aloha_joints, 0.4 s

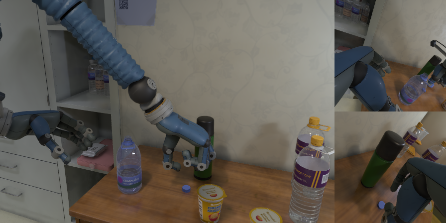R joints 111 -23 -27 90 -1 -7 68, 770 -374 78, -1 0 -100, 64 -77 -1, 22, tips 29 40 177, 31 107 178, 10 70 119, -18 64 105. L joints 102 3 35 127 3 81 28, 554 -81 149, 34 -74 -58, -91 -42 0, 119, tips 26 -2 198, 37 -147 200, 7 -147 200, -22 -149 194. Torso joints 204. Camera 73 -879 583, 72 61 -33, 65 -76 1
[1.785, 0.049, 0.617, 2.225, 0.054, 1.419, 0.495, 0.78, 0.026, -0.002, 0.198, 0.037, -0.147, 0.200, 0.007, -0.147, 0.200, -0.022, -0.149, 0.194, 1.941, -0.408, -0.467, 1.570, -0.020, -0.117, 1.183, 0.15, 0.029, 0.040, 0.177, 0.031, 0.107, 0.178, 0.010, 0.070, 0.119, -0.018, 0.064, 0.105, 0.204]

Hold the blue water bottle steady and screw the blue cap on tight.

[1.784, 0.049, 0.616, 2.224, 0.052, 1.419, 0.496, 0.78, 0.026, -0.002, 0.198, 0.037, -0.148, 0.200, 0.007, -0.148, 0.200, -0.022, -0.148, 0.194, 1.878, -0.423, -0.495, 1.549, -0.054, -0.085, 1.253, 0.14, 0.029, 0.042, 0.176, 0.031, 0.109, 0.178, 0.010, 0.070, 0.119, -0.018, 0.064, 0.106, 0.204]
